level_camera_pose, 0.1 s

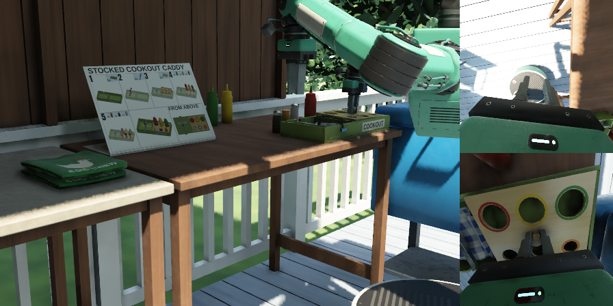R 482 266 2005, -6 100 3, 72 2 70, 19. L 163 115 1280, 1 100 0, -41 0 91, 30. Base. Camera 1142, 0 21 98, 100 0 0
R620566751494600503572502570019 L541529570501600500459500591030 B500500500

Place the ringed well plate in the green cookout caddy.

R621567751494600503572502570011
